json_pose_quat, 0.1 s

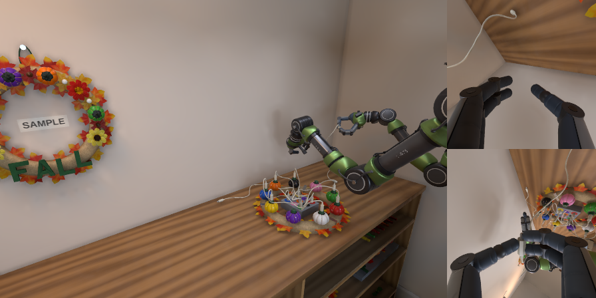R 635 -112 314, 46 74 -49, -84 18 -51, 5, tips 0 -12 127, 12 10 129, -12 11 129. L 719 77 217, 29 -76 -58, 49 64 -60, 30, tips 0 24 146, 12 -23 147, -12 -23 147. Base. Camera -89 1071 630, 81 -50 -31, -53 -85 -3
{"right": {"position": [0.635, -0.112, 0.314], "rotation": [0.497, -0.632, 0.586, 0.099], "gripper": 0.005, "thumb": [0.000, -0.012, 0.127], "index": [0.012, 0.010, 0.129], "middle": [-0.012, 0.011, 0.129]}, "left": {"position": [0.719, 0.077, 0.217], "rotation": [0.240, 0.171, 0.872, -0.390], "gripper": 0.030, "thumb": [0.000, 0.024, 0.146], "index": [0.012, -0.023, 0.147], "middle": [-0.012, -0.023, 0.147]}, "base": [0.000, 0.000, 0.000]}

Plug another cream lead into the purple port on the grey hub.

{"right": {"position": [0.655, -0.076, 0.263], "rotation": [0.505, -0.608, 0.602, 0.114], "gripper": 0.000, "thumb": [0.000, -0.004, 0.123], "index": [0.012, 0.004, 0.126], "middle": [-0.012, 0.003, 0.125]}, "left": {"position": [0.719, 0.077, 0.216], "index": [0.012, -0.023, 0.146]}}
